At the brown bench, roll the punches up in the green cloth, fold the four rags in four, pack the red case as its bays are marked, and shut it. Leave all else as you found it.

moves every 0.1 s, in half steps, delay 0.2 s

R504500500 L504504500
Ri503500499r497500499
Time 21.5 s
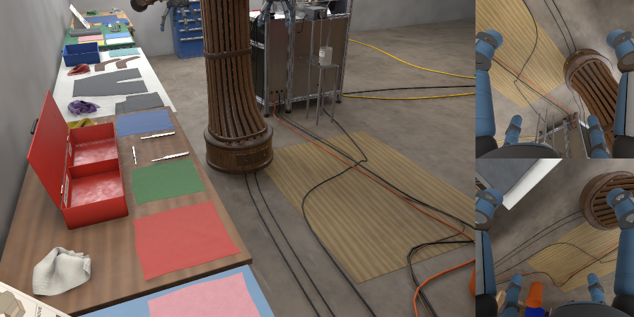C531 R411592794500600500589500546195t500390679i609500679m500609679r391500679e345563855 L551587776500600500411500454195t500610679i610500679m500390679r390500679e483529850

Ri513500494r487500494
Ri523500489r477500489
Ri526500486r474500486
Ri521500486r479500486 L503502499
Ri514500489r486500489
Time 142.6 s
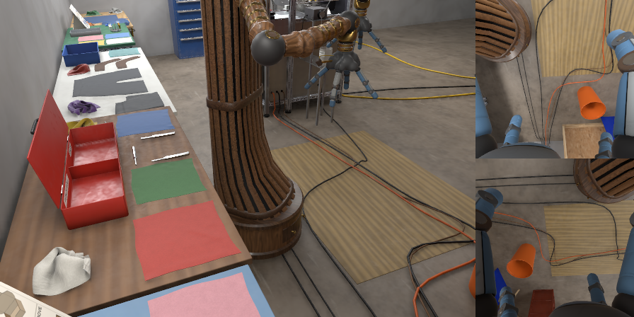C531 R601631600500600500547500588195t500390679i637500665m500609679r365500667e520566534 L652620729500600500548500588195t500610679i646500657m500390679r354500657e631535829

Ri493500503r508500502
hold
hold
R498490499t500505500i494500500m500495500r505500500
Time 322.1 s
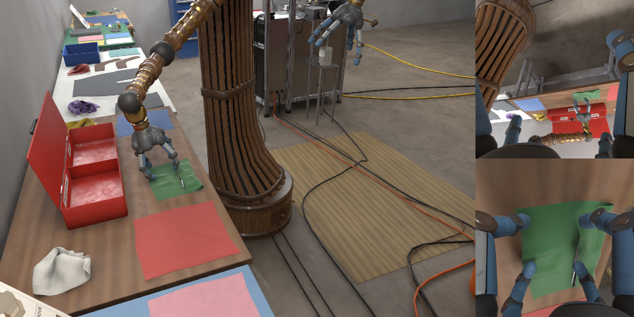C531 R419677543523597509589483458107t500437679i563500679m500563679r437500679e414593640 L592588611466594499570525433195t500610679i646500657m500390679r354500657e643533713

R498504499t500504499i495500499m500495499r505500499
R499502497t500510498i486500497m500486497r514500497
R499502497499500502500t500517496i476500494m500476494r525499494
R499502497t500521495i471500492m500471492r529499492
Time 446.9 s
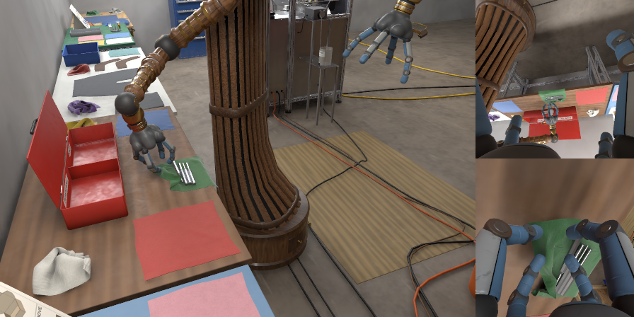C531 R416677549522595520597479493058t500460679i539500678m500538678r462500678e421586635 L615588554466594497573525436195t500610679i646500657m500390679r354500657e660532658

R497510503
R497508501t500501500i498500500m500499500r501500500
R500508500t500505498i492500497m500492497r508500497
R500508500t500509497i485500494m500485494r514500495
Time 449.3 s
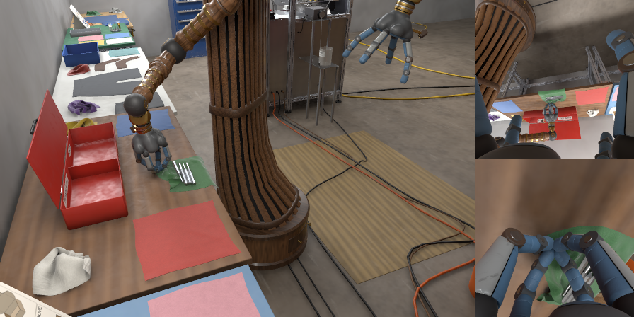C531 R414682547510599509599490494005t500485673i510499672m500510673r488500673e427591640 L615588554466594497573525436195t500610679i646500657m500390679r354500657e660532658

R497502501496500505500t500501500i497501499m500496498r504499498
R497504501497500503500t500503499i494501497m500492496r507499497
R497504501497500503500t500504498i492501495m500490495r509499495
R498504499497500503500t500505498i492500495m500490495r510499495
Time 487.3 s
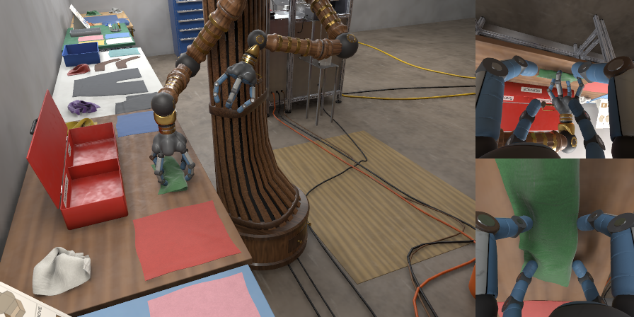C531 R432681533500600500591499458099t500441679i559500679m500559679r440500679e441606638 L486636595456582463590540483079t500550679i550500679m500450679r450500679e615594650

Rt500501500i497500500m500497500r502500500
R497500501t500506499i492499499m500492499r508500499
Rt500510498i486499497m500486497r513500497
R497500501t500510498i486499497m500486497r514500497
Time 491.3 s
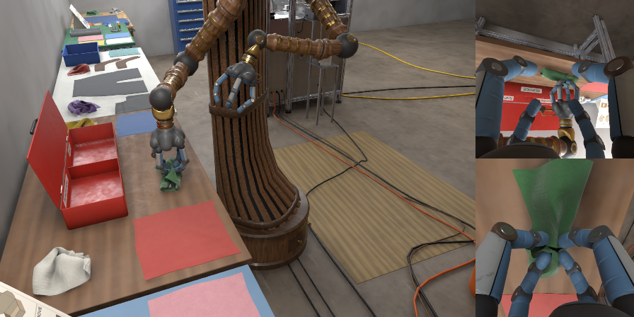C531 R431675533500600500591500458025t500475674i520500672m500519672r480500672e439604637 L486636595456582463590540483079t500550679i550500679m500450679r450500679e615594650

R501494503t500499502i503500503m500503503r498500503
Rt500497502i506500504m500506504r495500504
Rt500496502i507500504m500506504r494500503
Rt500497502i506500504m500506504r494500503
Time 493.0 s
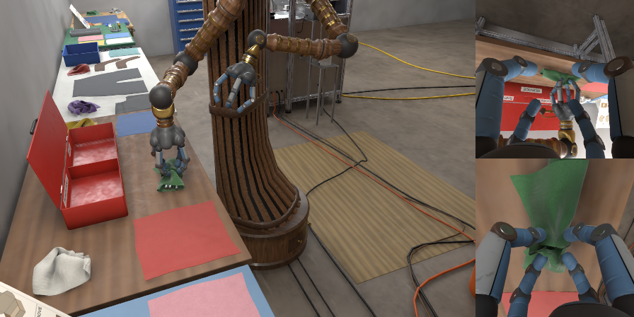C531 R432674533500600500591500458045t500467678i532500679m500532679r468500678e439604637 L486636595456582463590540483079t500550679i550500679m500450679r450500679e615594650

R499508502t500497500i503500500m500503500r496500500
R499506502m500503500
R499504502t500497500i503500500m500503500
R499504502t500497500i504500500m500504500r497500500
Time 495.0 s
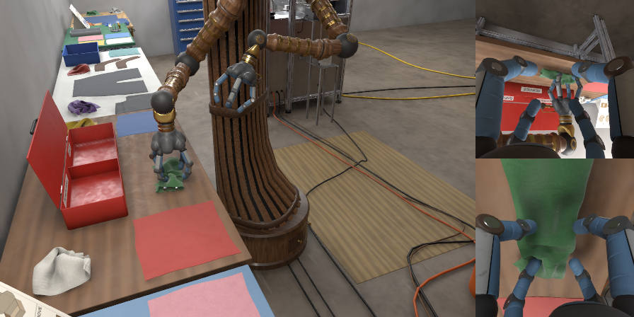C531 R432679533500600498591500458084t500448678i552500679m500552679r451499676e440605638 L486636595456582463590540483079t500550679i550500679m500450679r450500679e615594650

R503514503r478501504
Rr480501504
Rt500496500i503500500m500503500r480501504
Rr483500504
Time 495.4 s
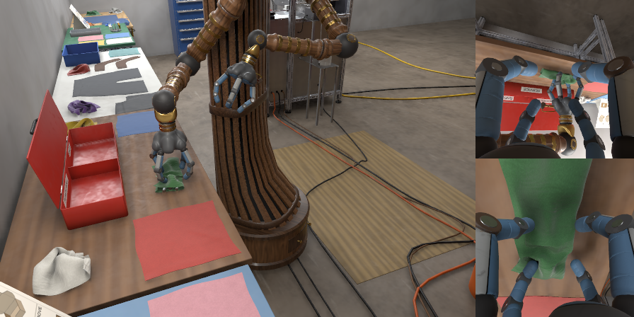C531 R432679533499600497591500458093t500444678i556500679m500556679r441500677e441605639 L486636595456582463590540483079t500550679i550500679m500450679r450500679e615594650

Rt500496501i504500500m500504500r484499504
R503516503t500497500i504500500m500504500r486498503
R503516503510500497500t500496500i504500500m500504500r487498502
Rt500496500i504500500m500504500r487498502
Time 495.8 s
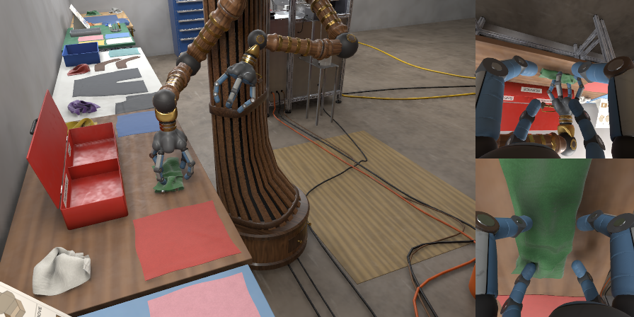C531 R432679533499600496591499458100t500440679i559500679m500559679r433502679e441605640 L486636595456582463590540483079t500550679i550500679m500450679r450500679e615594650

R501516503t500497500i504500500m500504500
R503516503t500496500i504500500m500504500r488497501
Rm500503500r490497501
Rr492497501
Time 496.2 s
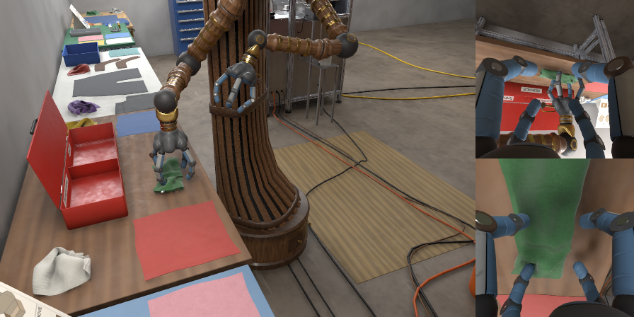C531 R433679533498600496591500458109t500435679i564500679m500564679r428501679e441605640 L486636595456582463590540483079t500550679i550500679m500450679r450500679e615594650

Rt500497500i504500500m500504500r492497501
Rr494497501
R500516504t500497500i504500500m500504500r494497501
Rt500497500i504500500m500504500r494497501
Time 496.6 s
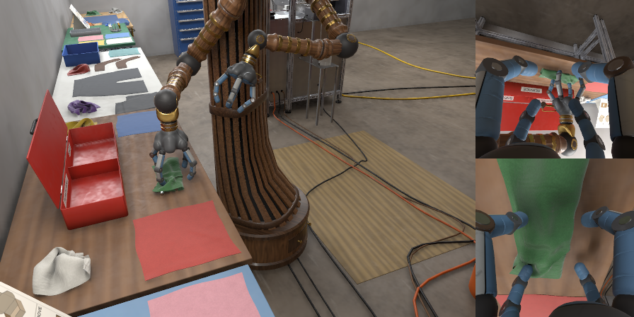C531 R433679533498600496591500458117t500431679i568500679m500568679r424501679e441605640 L486636595456582463590540483079t500550679i550500679m500450679r450500679e615594650

R501512503t500497500
R501498503
R499482502t500498500i502500500m500502500
R497470501r498498501
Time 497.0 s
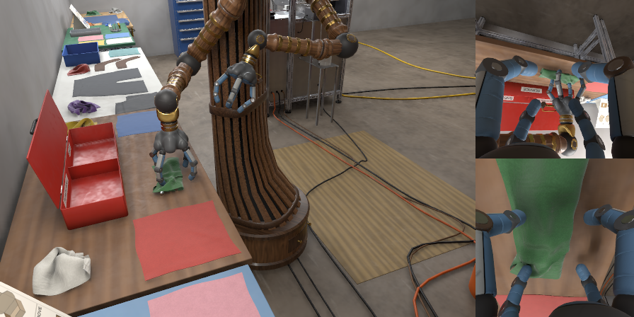C531 R433679533498600496591500458124t500428679i572500679m500572679r423500679e441605640 L486636595456582463590540483079t500550679i550500679m500450679r450500679e615594650

R499460502t500498500i502500500m500502500r504501500
R500458504r506502499
R500462504
R499476502r503501499
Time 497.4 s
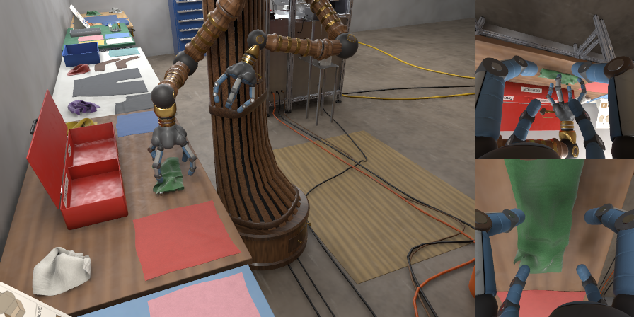C531 R433672533500600500591500458128t500426679i574500679m500574679r421498680e439604638 L486636595456582463590540483079t500550679i550500679m500450679r450500679e615594650

hold
hold
hold
hold
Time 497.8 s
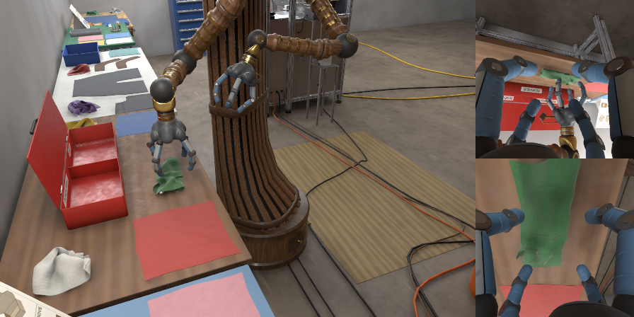C531 R433668533500600500591500458129t500426679i574500679m500574679r425500679e437602638 L486636595456582463590540483079t500550679i550500679m500450679r450500679e615594650

B504496500
B510489500
B518481501
B525474501
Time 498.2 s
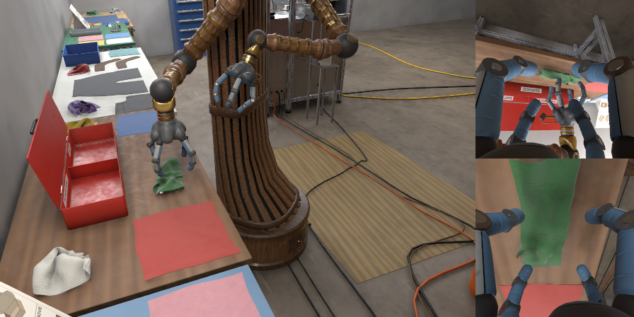C531 R433668533500600500591500458129t500426679i574500679m500574679r425500679e437602637 L486636594456582463590540483079t500550679i550500679m500450679r450500679e616594650

B532468501
B537463502
B541458502
B544455502
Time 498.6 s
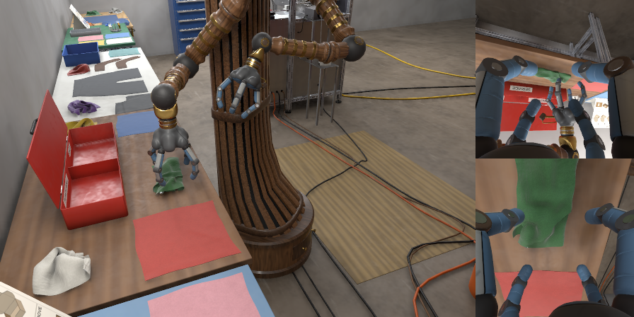C531 R437668519500600500591500458129t500426679i574500679m500574679r425500679e441603622 L490636580457582463590540483079t500550679i550500679m500450679r450500679e620594636

B546453502
B547453502
B546453502
B544455502
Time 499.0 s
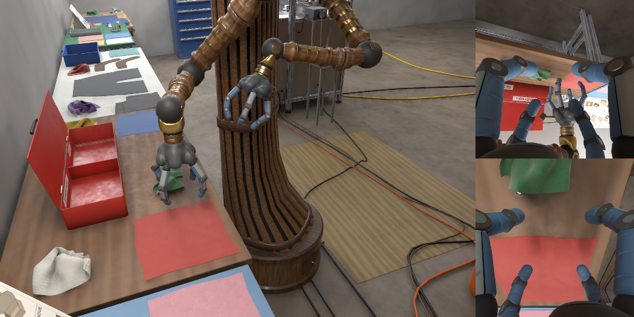C531 R447668488500600500591500459129t500426679i574500679m500574679r425500679e450603596 L500636550457582463590540484079t500550679i550500679m500450679r450500679e628594610

B541458502
B537462501
B532467501
B526473501
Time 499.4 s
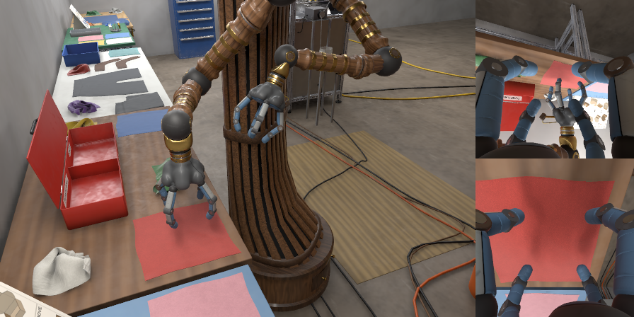C531 R457669462500600500591500459129t500426679i574500679m500574679r425500679e458602569 L509636524457582463590540485079t500550679i550500679m500450679r450500679e636594585

B520480501
B512488501
B505495500
hold
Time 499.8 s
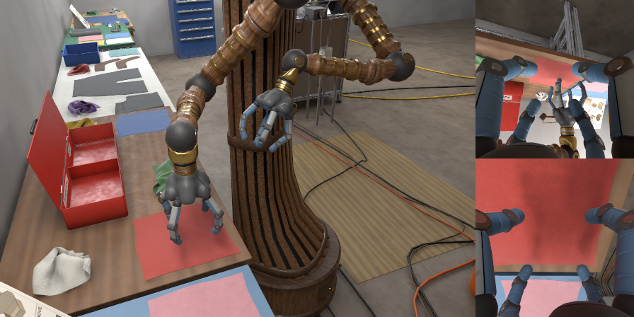C531 R461669447500600501591500459129t500426679i574500679m500574679r425500679e463602553 L513636509457582463590540485079t500550679i550500679m500450679r450500679e641594569

hold
hold
hold
hold
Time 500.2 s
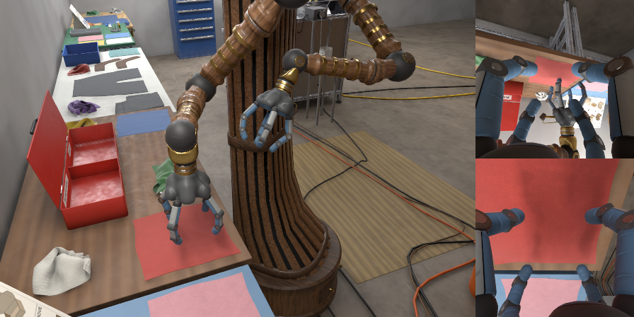C531 R461668447500600500591500459129t500426679i574500679m500574679r425500679e464602551 L513636510457582462590540485079t500550679i550500679m500450679r450500679e642594567

hold
hold
hold
L479512494499514502500
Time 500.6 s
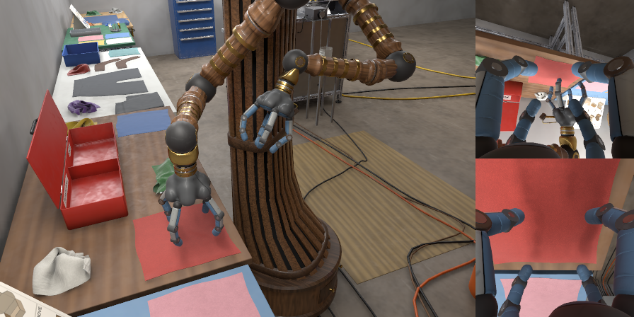C531 R461669446500600500591500459129t500426679i574500679m500574679r425500679e464603551 L513636509457582462590540485079t500550679i550500679m500450679r450500679e642594567

L459526485499530502500
R500500500 L450530479499536502500
L450528479499536504500
L449528481500536504500
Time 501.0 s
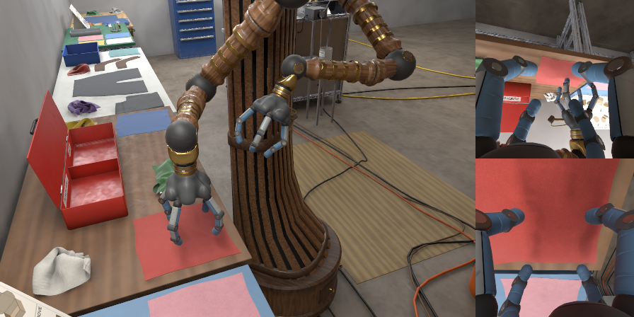C531 R461668447500600500591500459129t500426679i574500679m500574679r425500679e464602551 L507640507452582469587541472079t500550679i550500679m500450679r450500679e640592564

L451528482500536504500
L451528482499534504500
L452528480499534504500
L450528479499536504500
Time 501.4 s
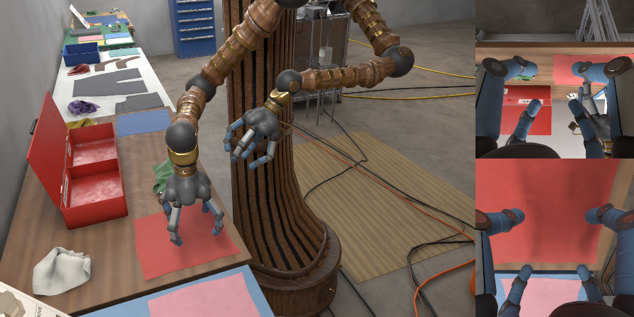C531 R461668447500600500591500459129t500426679i574500679m500574679r425500679e464603551 L496647503443581483576543450079t500550679i550500679m500450679r450500679e634585555

L448526479499536504500
L448528480499534504500
L450528479499534504500
L451530482499534504500
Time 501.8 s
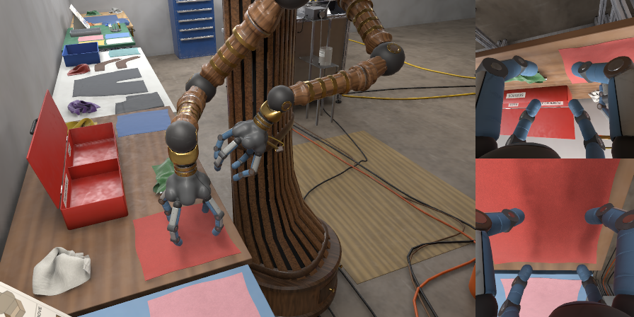C531 R461668447500600500591500459129t500426679i574500679m500574679r425500679e464603551 L485653499439579499559544432079t500550679i550500679m500450679r450500679e622581547

L449530481499534504500
L449530481499534504500
L451528482499534502500
L457524484497528501500
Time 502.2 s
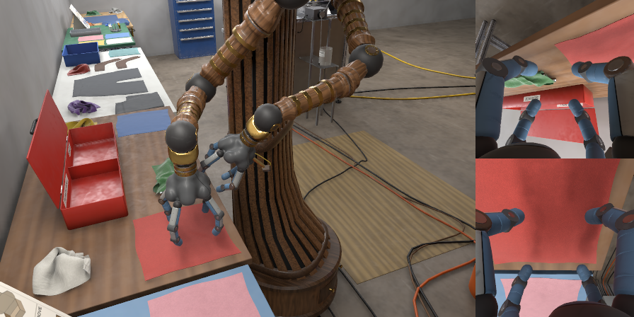C531 R461668447500600500591500459129t500426679i574500679m500574679r425500679e464603551 L473660495439578515537546419079t500550679i550500679m500450679r450500679e603581543

L464520487497524501500
L470518489497520501500
L481508495497512501500
Ri501500500
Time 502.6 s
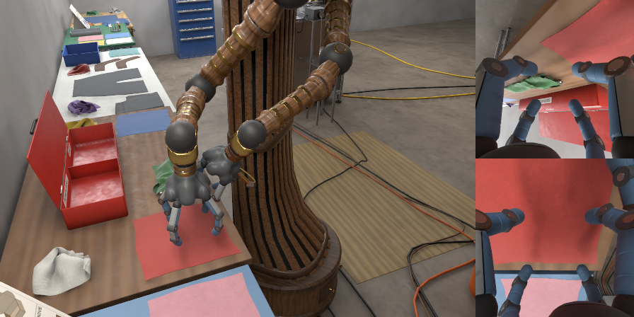C531 R461668447500600500591500459129t500426679i574500679m500574679r425500679e464603551 L464665492442577529518546413079t500550679i550500679m500450679r450500679e578579542

hold
Ri505503500
Ri506504500 L506496500t500503500i502500500m500498500r498500500
L521488501499494497500t500505500i503500500m500496500r496500500
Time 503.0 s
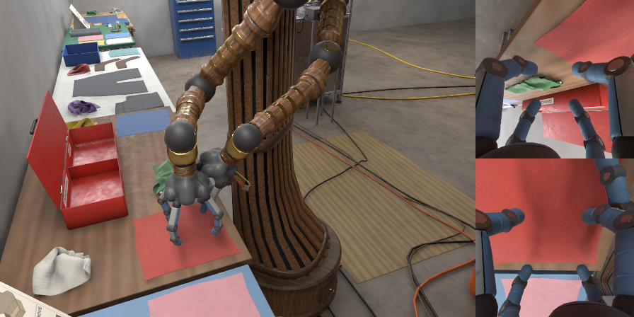C531 R461668447500600500592500460129t500426679i571498679m500574679r425500679e464602551 L463666491443577530516546412079t500550679i550500679m500450679r450500679e570577543

Ri507504500 L541478505500486496500t500505500i503500500e582502486
Ri504501500 L555472506500482496500r498500500e599500488
Ri499499500 L563468509500480496500t500503500i504500500m500496500r496500500e601500493
L573464510500476496500i504500500e611498499
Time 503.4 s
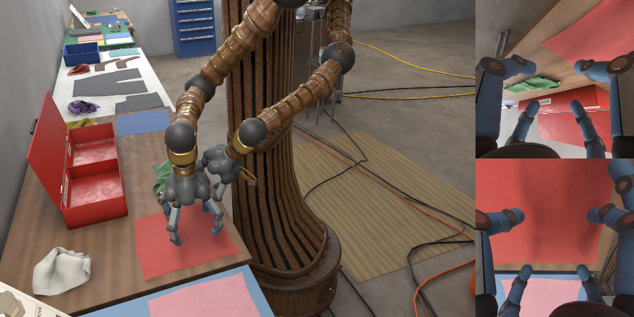C531 R461669447500600500591500460129t500426679i577502679m500574679r425500679e464603551 L468664491443578525523545414088t500554679i553500679m500447679r447500679e580578541

L583458512502472494500t500502500i504500500m500497500e618492504
L589454512502468494500t500504500i505500500m500495500r495500500e617486507
Ri499499500 L589454512501466492500t500503500i503500500m500497500r497500500
L591452513501466492500t500506500i506500500m500493500r493500500
